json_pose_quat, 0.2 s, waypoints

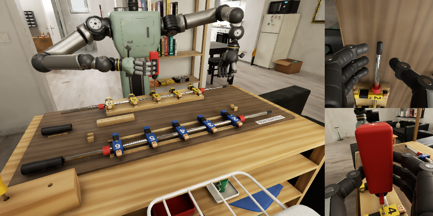R 442 -9 208, 25 96 -8, 97 -25 -2, 35, tips 0 -27 144, 23 25 146, 0 25 147, -23 26 147. L 461 434 110, 0 -7 -100, 100 -2 0, 34, tips 0 27 145, 23 -25 146, 0 -25 147, -23 -25 146. Base. Camera 1250 -247 424, -83 29 -47, 34 94 -2
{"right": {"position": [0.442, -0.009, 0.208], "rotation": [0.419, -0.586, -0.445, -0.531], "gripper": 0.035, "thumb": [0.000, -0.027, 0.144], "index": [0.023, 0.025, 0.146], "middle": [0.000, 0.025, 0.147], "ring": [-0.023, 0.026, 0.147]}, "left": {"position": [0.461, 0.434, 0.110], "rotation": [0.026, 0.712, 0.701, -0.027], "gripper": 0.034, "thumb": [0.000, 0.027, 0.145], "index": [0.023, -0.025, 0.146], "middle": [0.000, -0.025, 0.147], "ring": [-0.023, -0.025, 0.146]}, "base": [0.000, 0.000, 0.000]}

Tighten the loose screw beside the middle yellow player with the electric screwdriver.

{"right": {"position": [0.445, -0.008, 0.210], "rotation": [0.450, -0.558, -0.477, -0.509], "gripper": 0.020, "thumb": [0.000, 0.011, 0.127], "index": [0.023, 0.000, 0.136], "middle": [0.000, 0.000, 0.137], "ring": [-0.023, 0.001, 0.138]}, "left": {"position": [0.462, 0.434, 0.109], "middle": [0.000, -0.026, 0.147], "ring": [-0.023, -0.026, 0.146]}}
